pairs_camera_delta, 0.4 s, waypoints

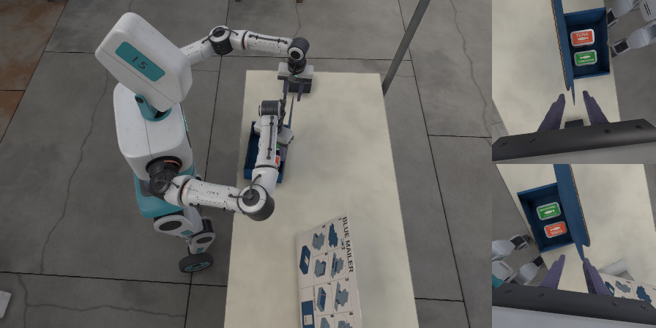R 114 -38 1311, 15 49 86, 82 42 -38, 45. L 190 -277 1456, 2 48 88, -99 -12 9, 45. Base. Camera 2208, -3 -48 -87

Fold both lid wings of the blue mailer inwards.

R: position x=+21 y=+8 z=-2 rotation rx=-1.5 ry=-12.1 rz=-11.8 | L: position x=+0 y=+0 z=+0 | base forward=+0 left=+0 turn_left=+0.0
